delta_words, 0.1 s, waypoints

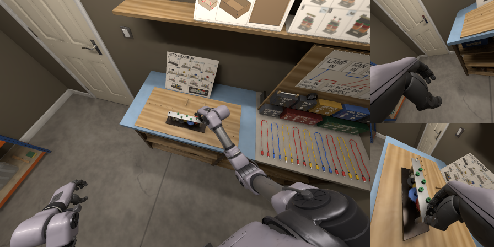R 112 744 427, -1 100 -1, -58 1 81, 16, tips 16 27 124, 21 57 126, 5 59 125, -12 43 56, -28 40 51. L -477 665 -11, 0 100 0, 49 0 -87, 44, tips 15 -18 124, 23 -76 126, 5 -76 125, -13 -76 122, -34 -77 109. Base. Head -29 62. Camera 871, 0 88 47, 100 0 0

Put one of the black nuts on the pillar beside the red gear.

R right 3 down 2 away 4 cw 39 close 15t501518495i499490496m500493497r500499500l500499500 L away 1 tipaway 0 open 1t500501500i500500500r500500500l500500500 B500500500 E500499
